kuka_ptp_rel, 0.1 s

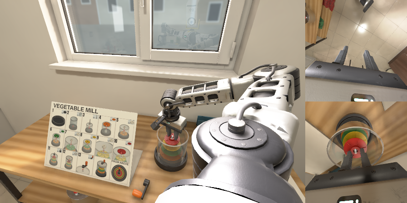R joints 79 110 -102 114 -108 72 -70, 228 -549 931, -4 -21 -98, 98 -19 0, 25. L joints 93 63 -69 121 104 -109 91, 350 251 1138, 0 0 -100, -50 87 0, 49. Torso joints 476. Base. Head -62 29. Camera 82 -79 1376, 41 -77 -49, -88 -47 0

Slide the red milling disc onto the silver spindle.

R: PTP_REL {A1 -0.11, A2 -0.01, A3 0.12, A4 0.19, A5 -0.27, A6 0.13, A7 -0.26}
R: GRIP(1.1)
